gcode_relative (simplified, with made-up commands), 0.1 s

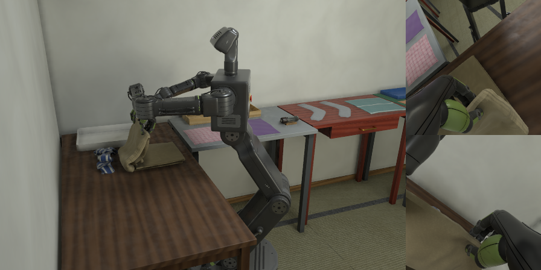R 554 -148 193, 36 19 -91, 80 43 41, 4, tips 16 41 123, 22 61 126, 4 59 126, -13 55 122, -28 54 109. L 463 15 193, 35 19 -92, 80 44 40, 3, tips 21 -41 123, 21 -61 126, 4 -58 125, -13 -55 122, -28 -55 109. Base. Camera -127 1755 899, 15 -92 -37, -99 -16 -1

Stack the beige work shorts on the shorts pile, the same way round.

T1 G91 G1 X-6.4 Y-3.4 Z-4.1 A0.7 B-0.5 C0.0 S0.0
T2 G91 G1 X-7.1 Y-3.2 Z-5.2 A0.2 B-0.4 C0.0 S0.0
T2 M100 (middle) -0.4 0.9 0.2
